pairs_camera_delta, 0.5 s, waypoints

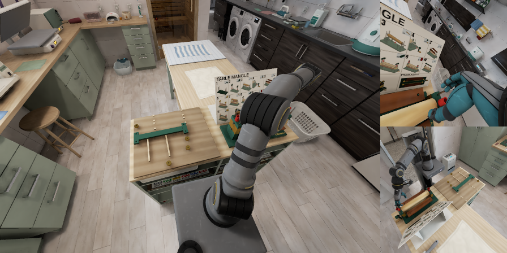R 465 -141 662, 0 59 80, 66 -60 45, 52, tips 13 7 104, 18 72 106, 3 71 106. Base. Head -13 52. Camera 685, 0 -62 -79

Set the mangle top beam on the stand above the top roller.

position x=-218 y=+16 z=-11 rotation rx=-0.7 ry=-11.5 rz=-14.6 grip=+1 thumb thumb_x=+0 thumb_y=-1 thumb_z=+0 index index_x=+0 index_y=+0 index_z=+0 middle middle_x=+0 middle_y=+0 middle_z=+0 | base forward=+0 left=+0 turn_left=+0.0 | head pan=-0.1 tilt=+0.0
